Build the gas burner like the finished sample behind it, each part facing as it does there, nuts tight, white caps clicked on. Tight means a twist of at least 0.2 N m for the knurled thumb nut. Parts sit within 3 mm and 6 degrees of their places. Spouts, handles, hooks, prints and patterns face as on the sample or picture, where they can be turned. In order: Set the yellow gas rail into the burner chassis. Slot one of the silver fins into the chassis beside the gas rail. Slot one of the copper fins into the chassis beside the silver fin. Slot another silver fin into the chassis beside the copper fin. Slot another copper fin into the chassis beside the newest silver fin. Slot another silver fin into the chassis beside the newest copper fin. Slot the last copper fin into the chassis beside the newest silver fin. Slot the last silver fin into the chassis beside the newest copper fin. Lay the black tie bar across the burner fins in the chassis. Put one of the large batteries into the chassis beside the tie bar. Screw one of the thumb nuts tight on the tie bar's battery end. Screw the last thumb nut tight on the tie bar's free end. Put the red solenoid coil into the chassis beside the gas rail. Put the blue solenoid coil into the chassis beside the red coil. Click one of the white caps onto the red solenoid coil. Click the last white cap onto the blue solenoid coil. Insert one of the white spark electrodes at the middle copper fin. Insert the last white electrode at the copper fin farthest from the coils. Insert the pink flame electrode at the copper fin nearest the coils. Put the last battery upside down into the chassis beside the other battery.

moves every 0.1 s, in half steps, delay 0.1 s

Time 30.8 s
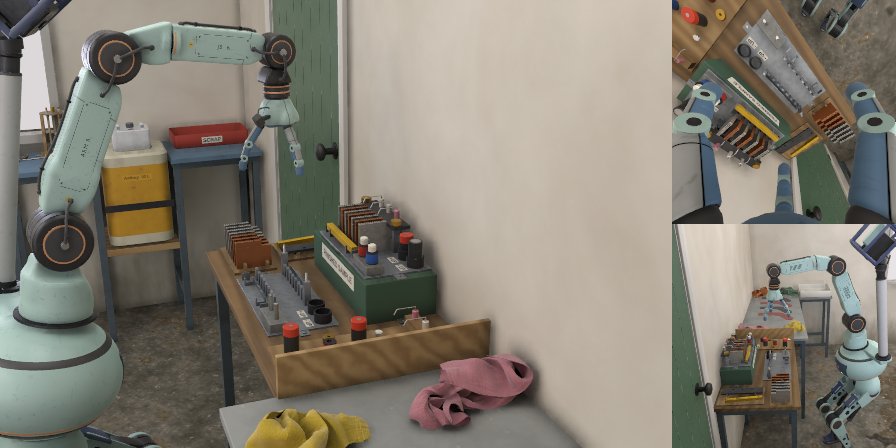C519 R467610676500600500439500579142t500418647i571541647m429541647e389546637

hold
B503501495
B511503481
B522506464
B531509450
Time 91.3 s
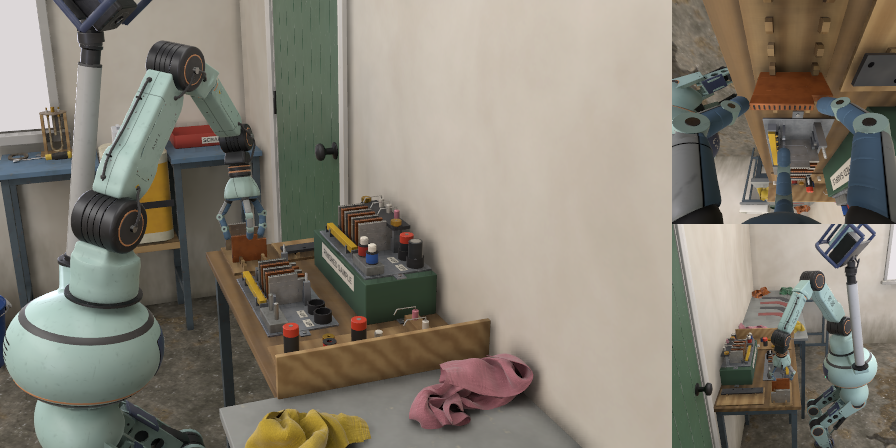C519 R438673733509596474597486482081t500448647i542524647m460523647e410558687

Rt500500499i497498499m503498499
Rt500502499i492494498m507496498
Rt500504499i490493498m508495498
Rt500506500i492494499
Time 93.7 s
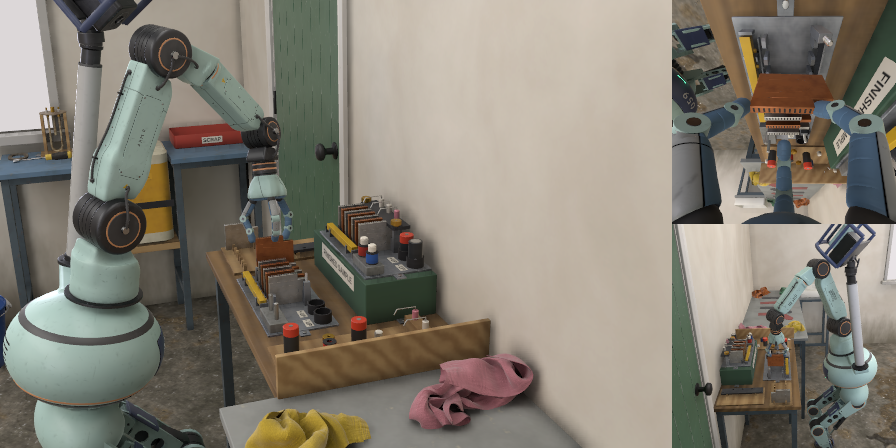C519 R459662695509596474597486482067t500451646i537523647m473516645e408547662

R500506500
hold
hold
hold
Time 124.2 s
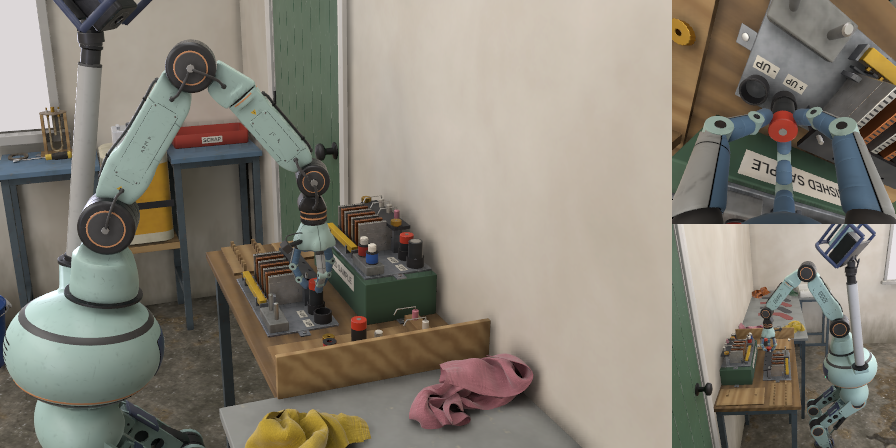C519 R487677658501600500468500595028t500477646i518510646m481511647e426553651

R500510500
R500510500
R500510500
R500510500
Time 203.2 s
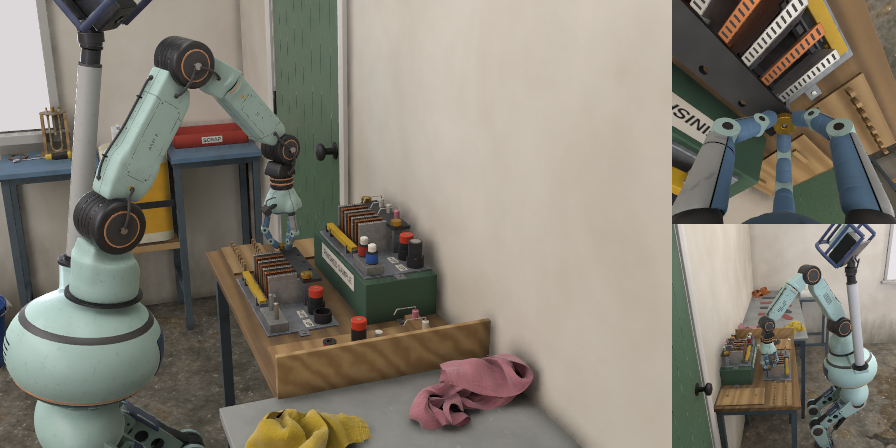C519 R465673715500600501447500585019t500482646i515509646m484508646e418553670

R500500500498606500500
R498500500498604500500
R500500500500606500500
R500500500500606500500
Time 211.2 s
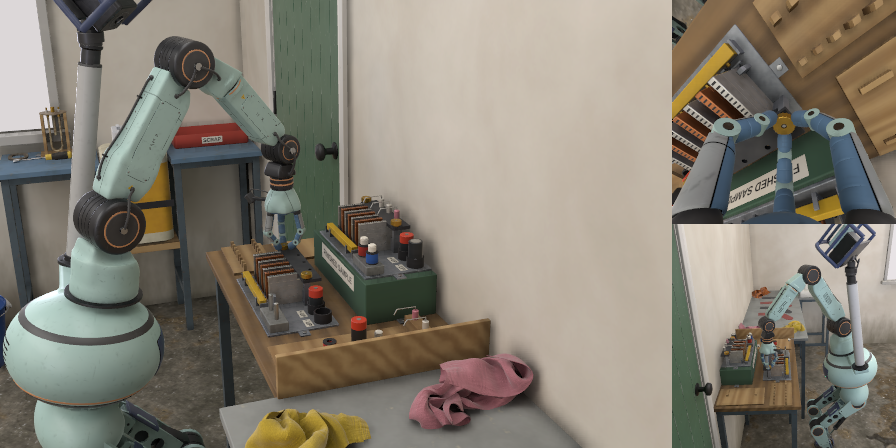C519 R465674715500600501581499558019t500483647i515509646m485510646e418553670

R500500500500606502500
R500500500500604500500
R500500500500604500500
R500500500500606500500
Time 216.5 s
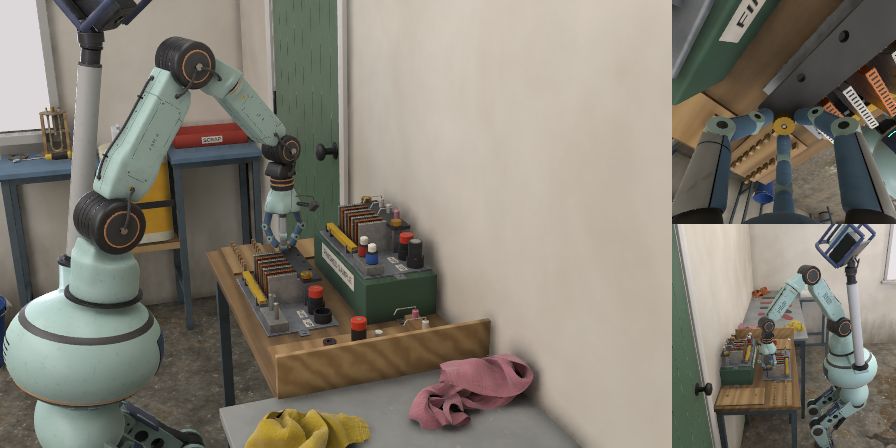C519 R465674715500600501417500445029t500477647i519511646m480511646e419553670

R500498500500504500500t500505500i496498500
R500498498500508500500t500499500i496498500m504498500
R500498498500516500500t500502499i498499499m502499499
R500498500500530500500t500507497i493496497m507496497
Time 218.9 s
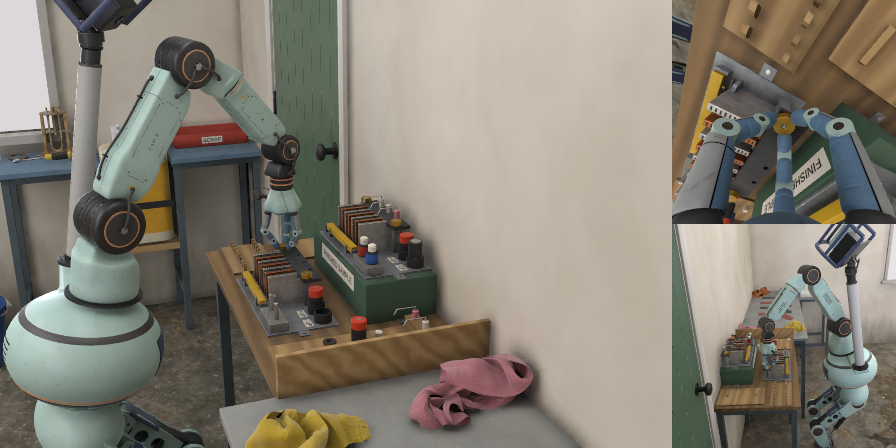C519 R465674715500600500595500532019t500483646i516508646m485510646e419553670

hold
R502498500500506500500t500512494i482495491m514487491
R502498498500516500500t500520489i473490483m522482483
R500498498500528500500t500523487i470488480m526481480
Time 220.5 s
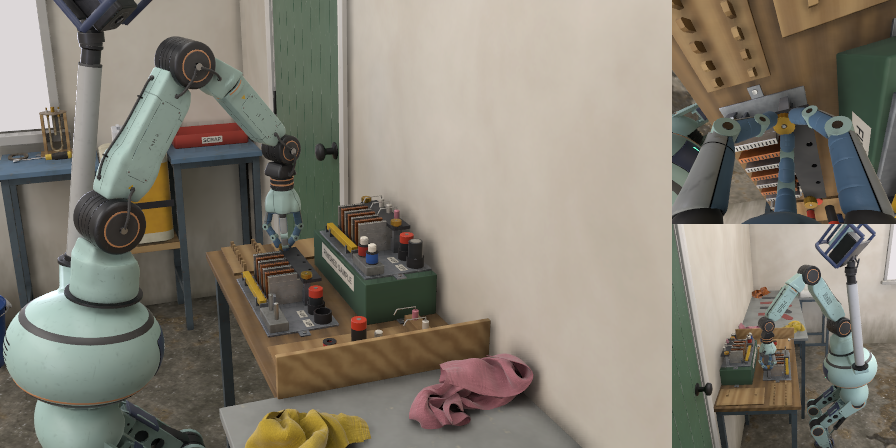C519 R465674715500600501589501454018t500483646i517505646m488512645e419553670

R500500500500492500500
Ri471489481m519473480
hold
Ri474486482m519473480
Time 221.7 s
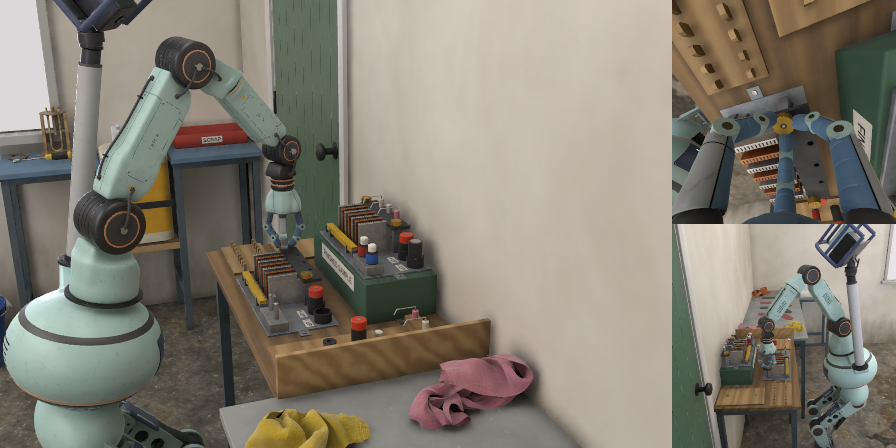C519 R465674715499600501587501451017t500483646i512512645m488511645e419553670

R498500500500508500500m519472480
R498500500500508500500
R498500500500508498500
R498500502500508498500t501524486i476486484m518472480
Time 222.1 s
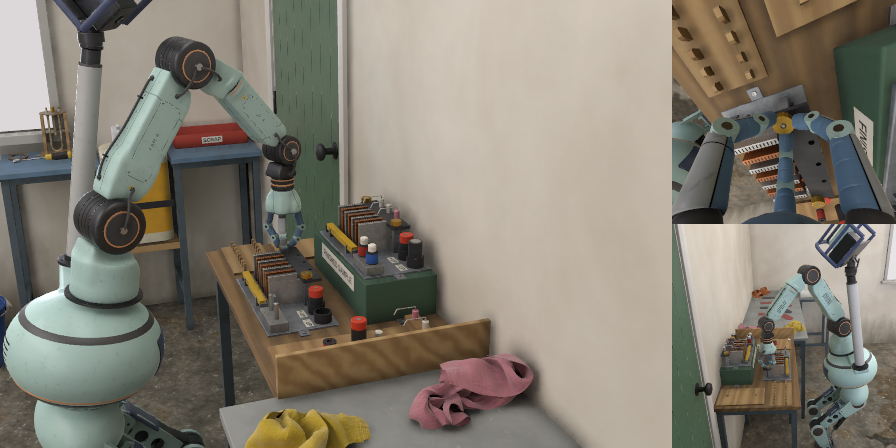C519 R465674715499600501585501448017t500482646i513511645m488510645e419553670

R498500502500508500500
R498500502500508500500
R498500502498508500500
Rt501524486i477486484m517471480
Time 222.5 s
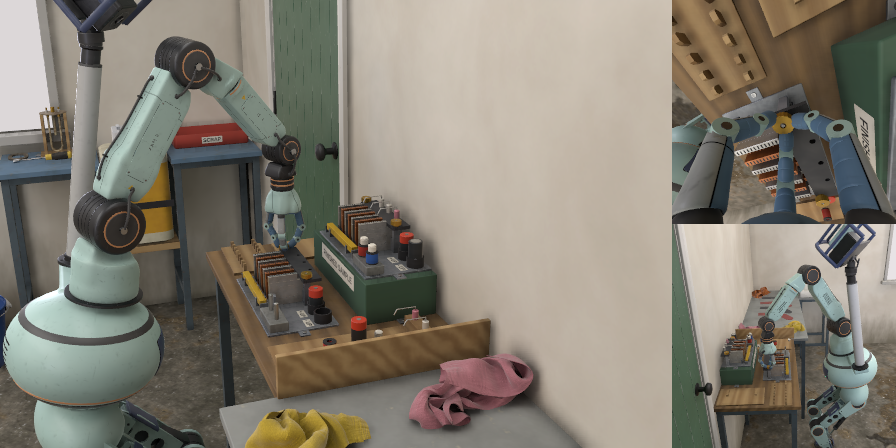C519 R465674715500600501583501444017t500482646i513510645m488510645e419553670

R498500502500506500500
hold
hold
R498500502500504500500
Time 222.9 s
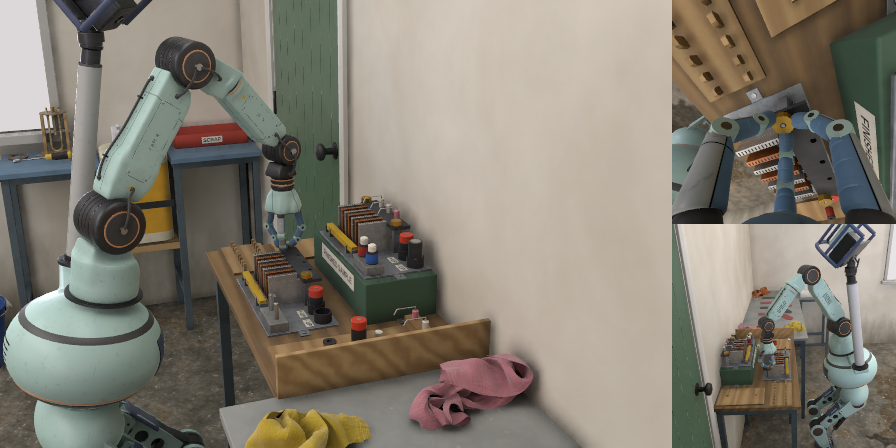C519 R465674715500600501582501442017t500482646i513510645m488510645e419553670

hold
R498500502500506500500t501524486i477486485m516471481
R497500503500508500500
R497500503500508500500
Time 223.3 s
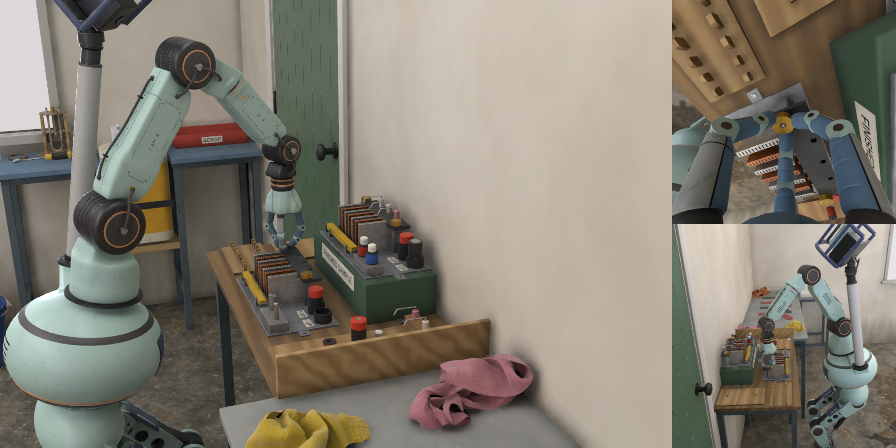C519 R465674715499600501581501441017t500482646i513510645m488510645e419553670

R496500501500506500500t501524486i481483486m519474481
hold
Ri483482486m519475481
hold
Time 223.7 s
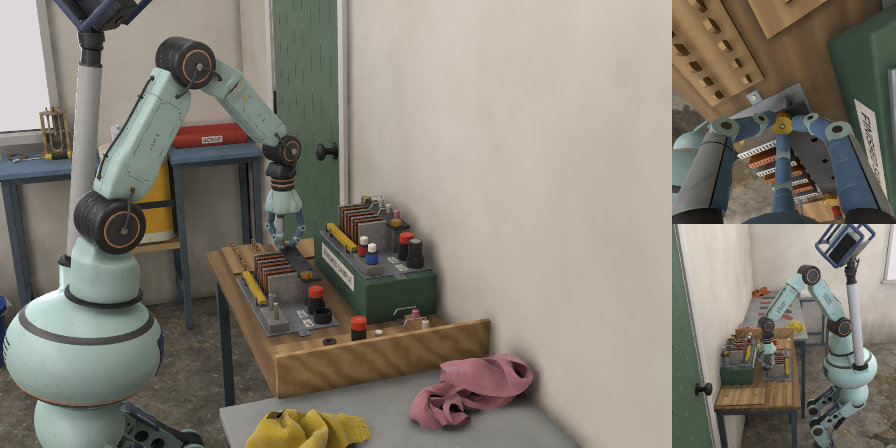C519 R465674715500600501578501438017t500482646i510511645m485507645e419553670

hold
R496500501500506500500i484481486m519476481
R496500501500510500500
R496500501498516500500
R496500501498522500500
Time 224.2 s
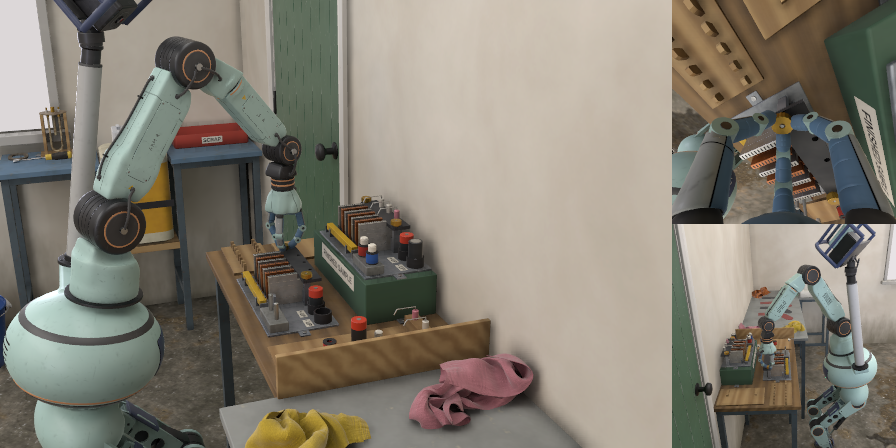C519 R465674715500600501575501434017t500481646i511510645m485507645e419553670

R496500501500524500500t500525486i484481487m519476482
R496500501500524500500
R497500503500524500500
R497500503500524500500
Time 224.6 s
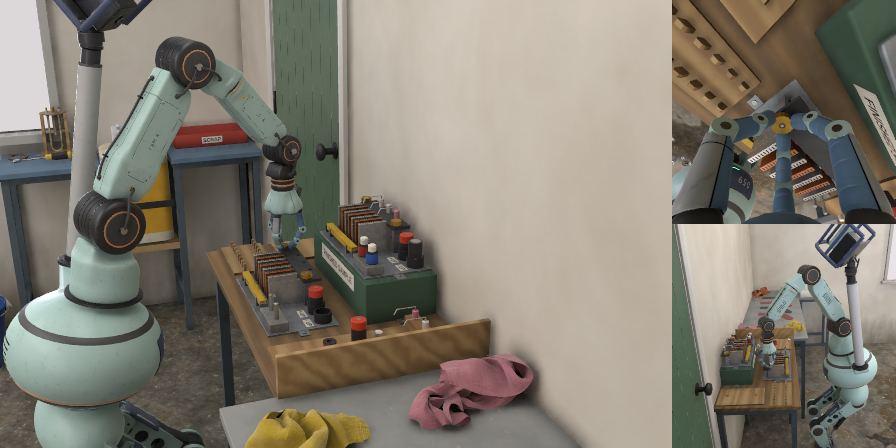C519 R465674715499600501563501422017t500481646i512510645m486507645e419553670

R497500503500524500500i484481486m518476482
R497500503500522500500
R497500503500514500500
hold
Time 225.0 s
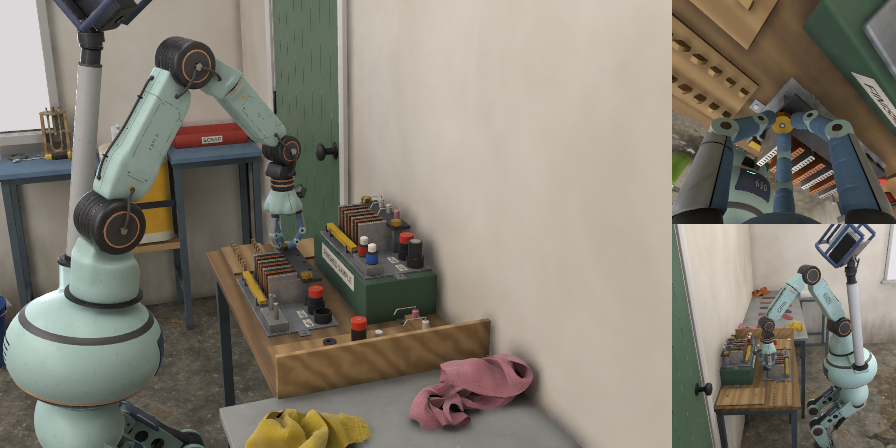C519 R465674715500600501550501413017t500481646i513509645m486508645e419553670

hold
R499500504498504500500t500526485i484481486m517476483
R499500504498510500500
R497500505500514500500
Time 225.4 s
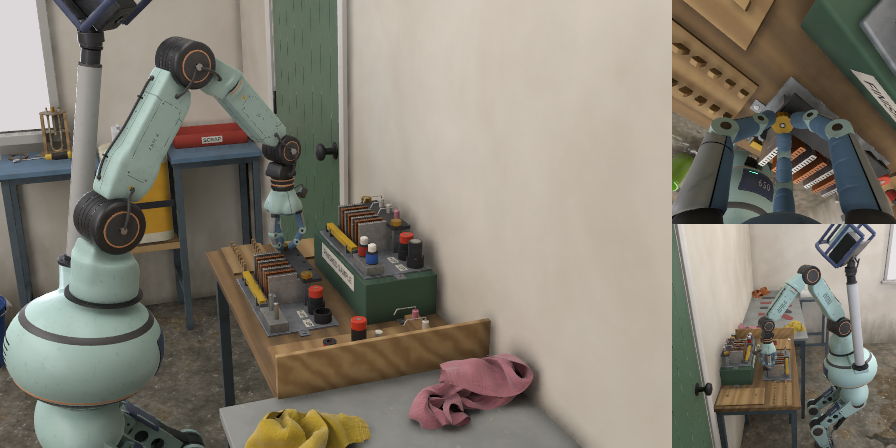C519 R465674715499600501547501412017t500481646i513509645m487508645e419553670

R498500502500518500500
R499500504500520500500
R499500504500518500500
R499500504500512498500
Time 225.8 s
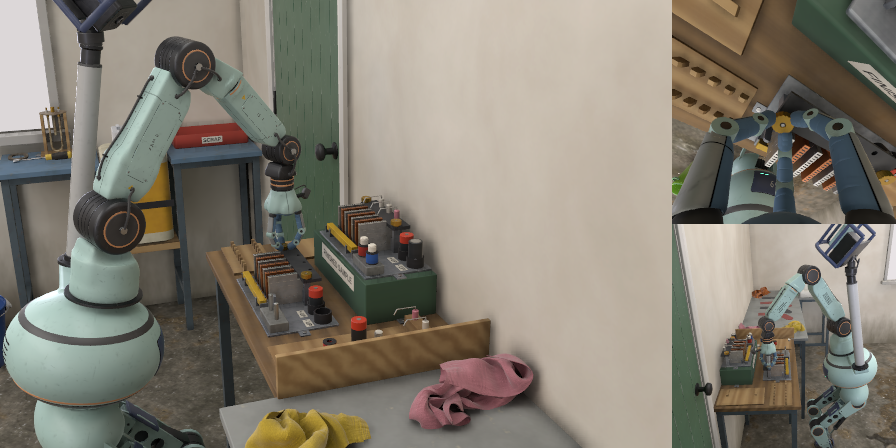C519 R465674715499600501536501407018t500481646i515508646m488509645e419553670

hold
R501500504500502500500
Rm515475484
hold
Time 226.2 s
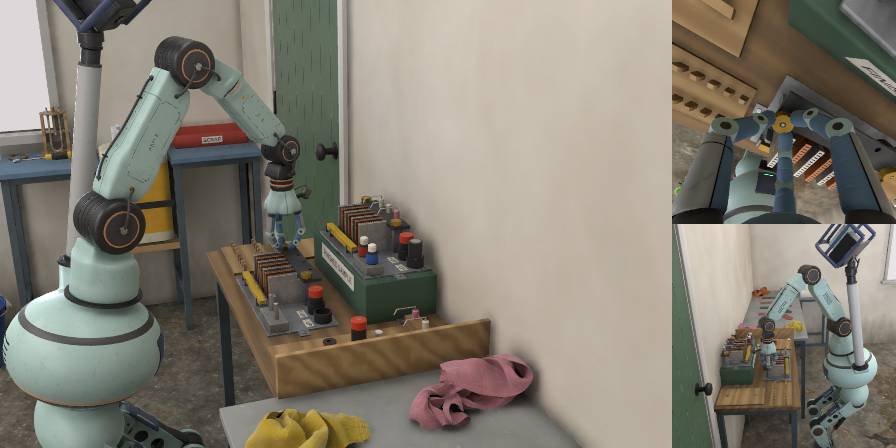C519 R465674715500600501533501406018t500481646i515508646m488509645e419553670

hold
R501500504500506500500
R501500504500510500500
R501500504500514500500
R501500504500518500500i481482486m514476485
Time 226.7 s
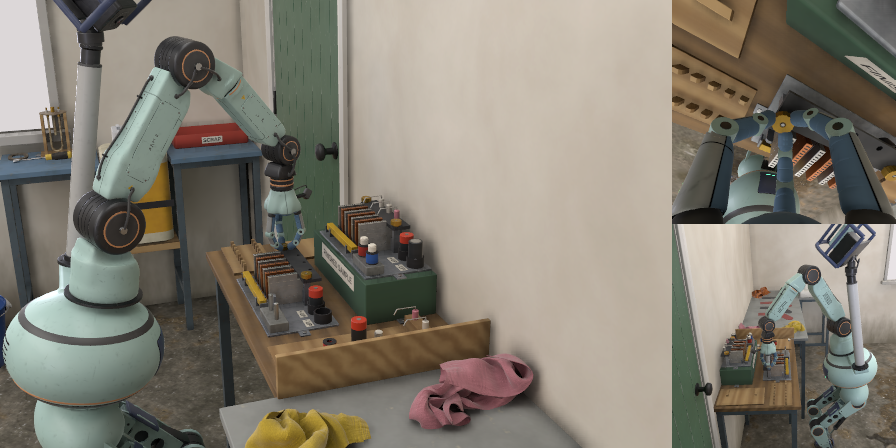C519 R465674715500600501530501405018t500481646i515508646m488509645e419553670

R501500504500520500500
R501500504500520500500
hold
hold
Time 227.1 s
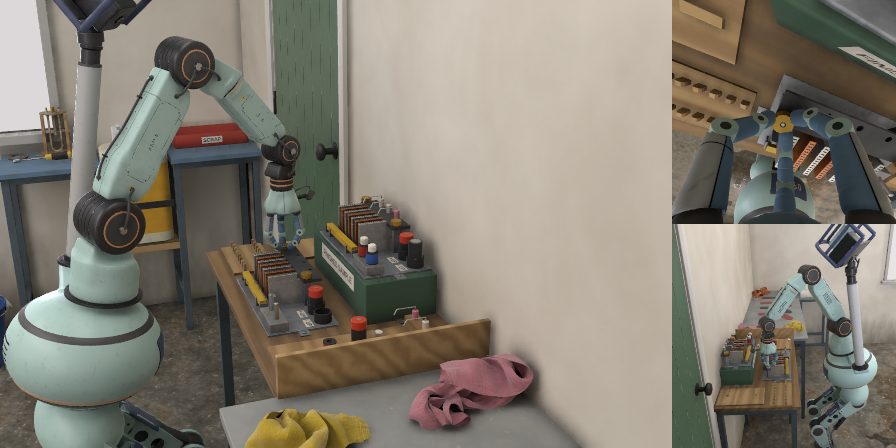C519 R464674715499600501518501402018t500481646i516507646m489509645e419553670

hold
R501498504t500514494i489491494m508487494
Rt500499500i499500500m501500500
R501496504t500498500i502501500m498501500
R503490503t500496500i503501500m496501500
R502478502t500490500i509505500m488503500
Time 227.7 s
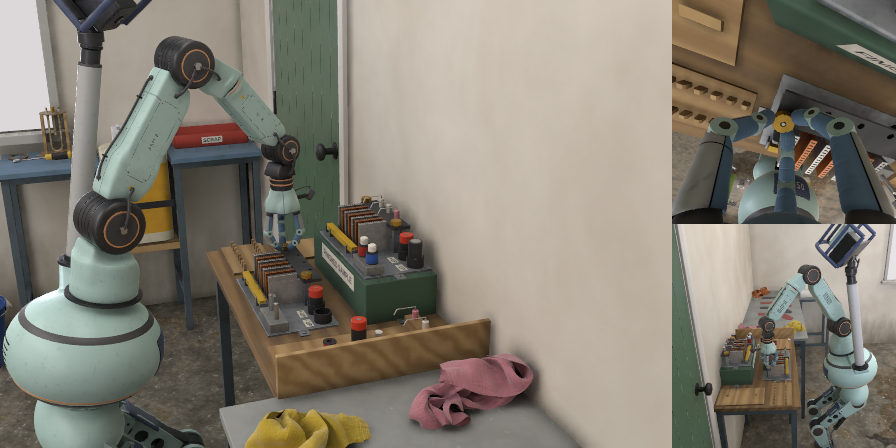C519 R464674715499600501516501401022t500479647i517509647m488512646e418553670

R503468493500496500500t500488500i512508500m483505500
R507466470500482500500i509507500m486505501
R514472445500468500500m493503501
R522480419500452500500
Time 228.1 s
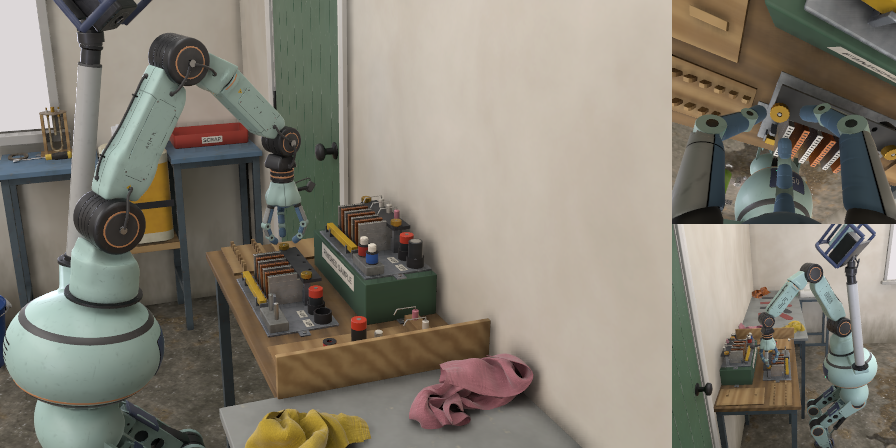C519 R465668712500600501522501403047t500468647i527515646m473516646e416551666

R530486399500438500500
R531496386500432500500
R531502384500430498500
R533506384498428498500m500499500
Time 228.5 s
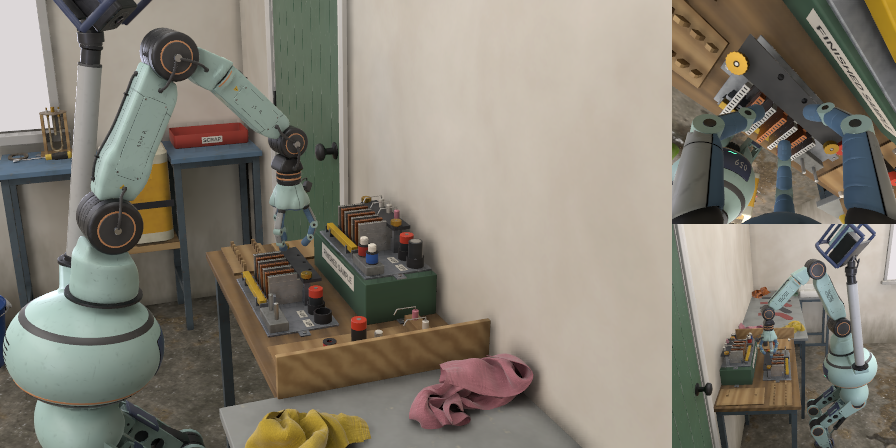C519 R471665692499600502561502421051t500467647i529517646m471517647e413547658

R533508384498430498500
R533512384498430500500
R531512386498430500500
R533514384498428498500
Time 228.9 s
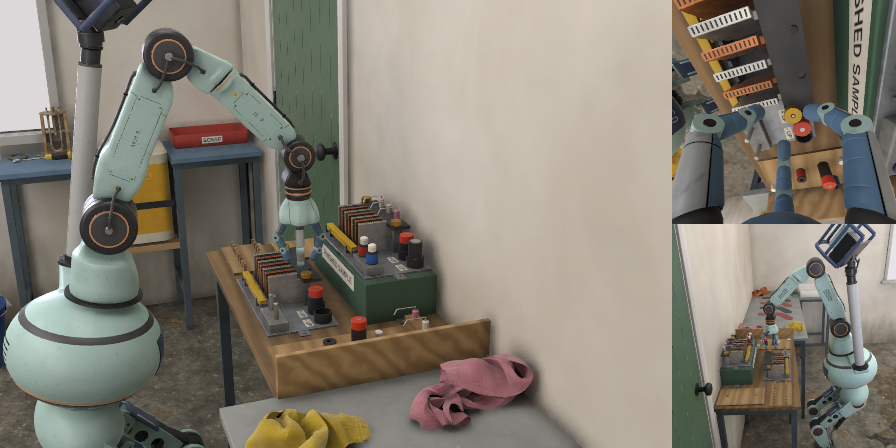C519 R478666666500600501593501463051t500467647i529517646m471517647e414547651

R533516384500428498500
R533518384498430500500
R535520383498428498500
R533524386498428498500
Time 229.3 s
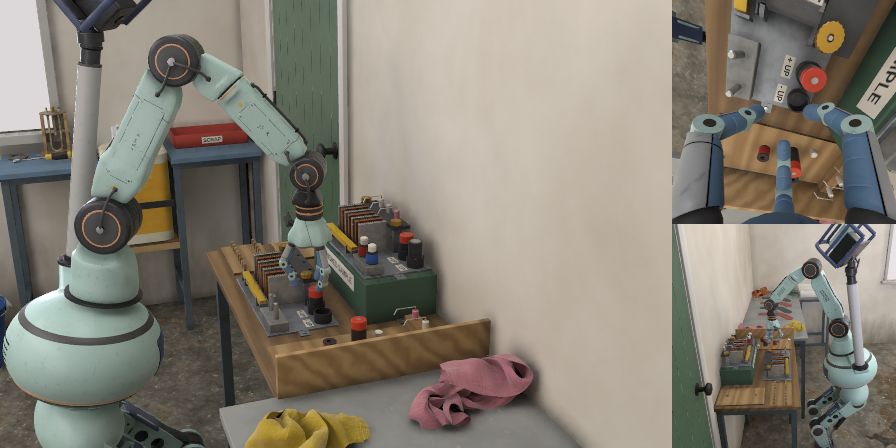C519 R486669640500600501599500516051t500467647i529517646m471517647e421550645

R532528388498432498500
R527532402498440500500
R523536421498452500500
R517538447498466498500
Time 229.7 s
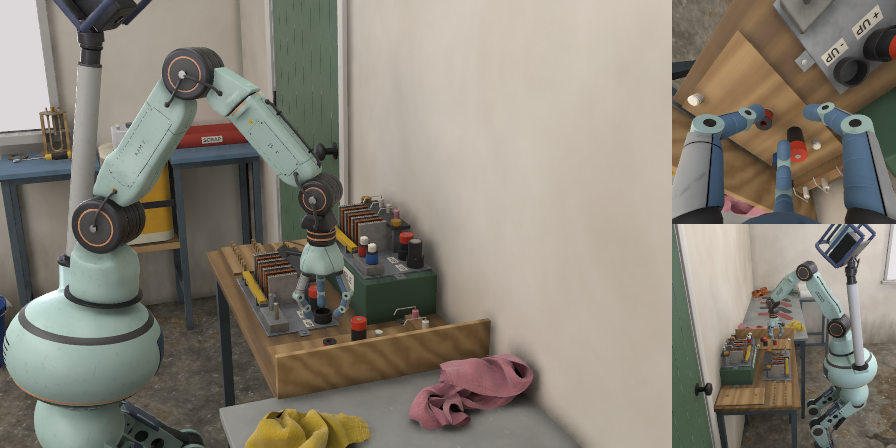C519 R492675616500600501579500562051t500467647i529517646m471517647e430555636

R509536467498478498500
R505526485
R502514498500498500500
R500506502
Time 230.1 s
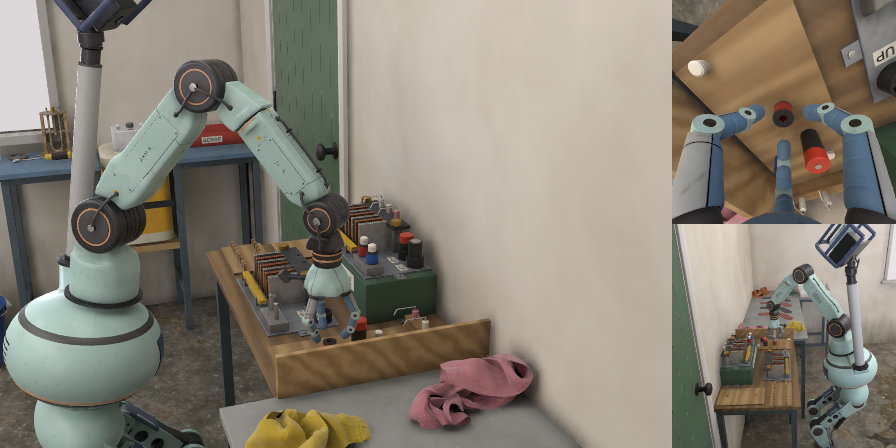C519 R495682608500600500566500575051t500467647i529517646m471517647e436560632

hold
hold
hold
R502508500t500505500i496498500m504498500
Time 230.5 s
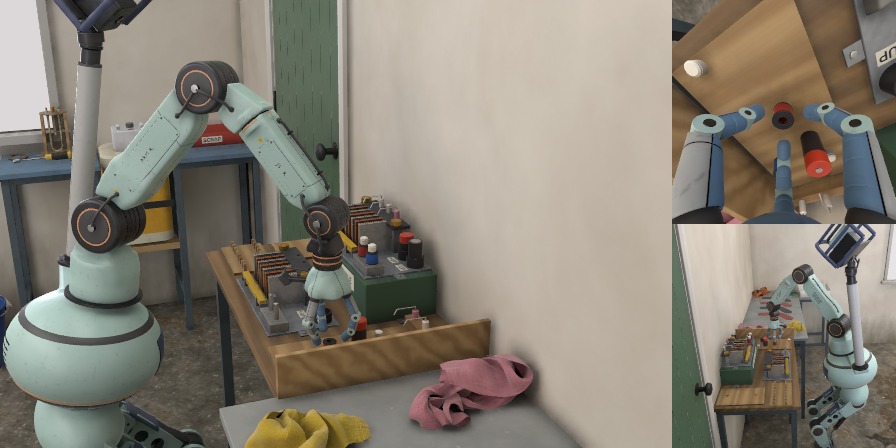C519 R495683608500600500566500575051t500467647i529517646m471517647e437561631

R502518498500498498500
R502524498t500505500i496498500m504498500
R500522500498500498500t500505500i496498500m504498500
R502516500t500505500i496498500m504498500
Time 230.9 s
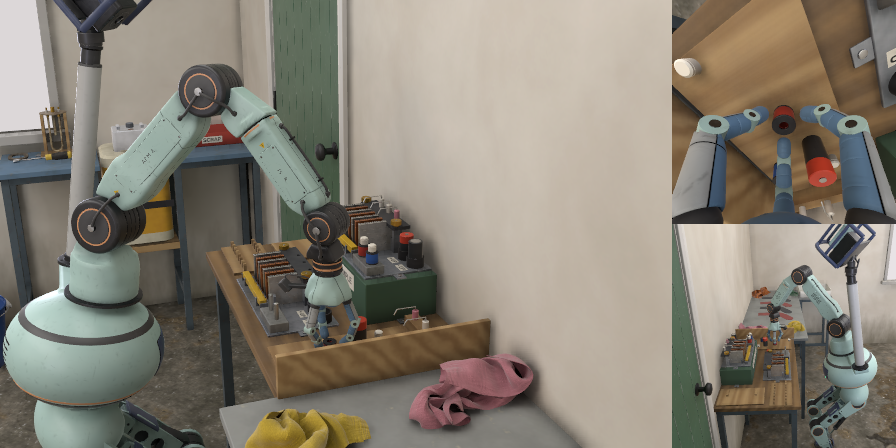C519 R495687608501600500566499575041t500472647i525515646m475514647e438562631

R500510500500500500500t500505500i496498500m504497500
Rt500505500i496497500m504497500
Rt500505500i496497500m504497500
R500500500t500505500i496497500m505498500
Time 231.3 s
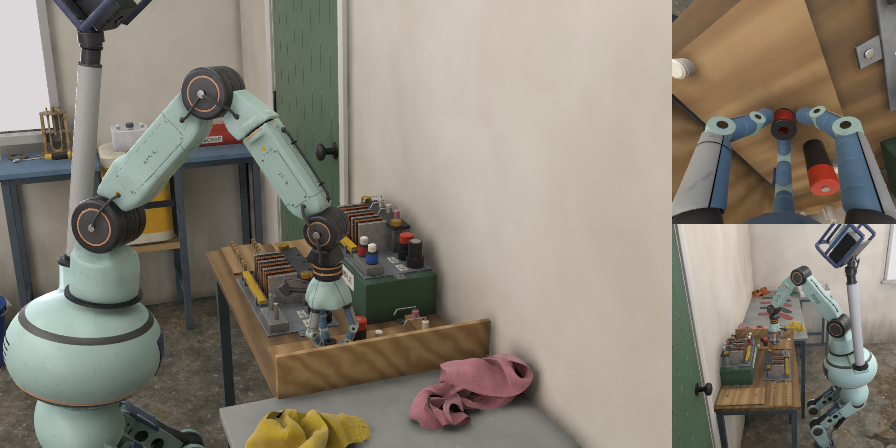C519 R495689608501600500566500575029t500479647i520512647m480511647e440563631

Rt500505500i496498500m505498500
Rt500501500i496498500m501500500
Rt500502498i497498498m503497498
Rt500506497i493496496m508495496
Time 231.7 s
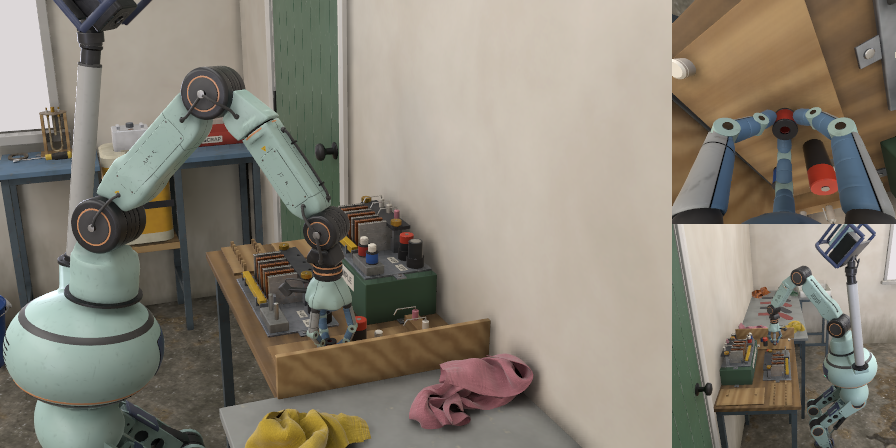C519 R495689608501600500566500575024t500481647i518510647m482511647e439563631

Rt500506498i495497497m507496497
R500498500t500504499m505497498
R498482502
R495464507500498500500
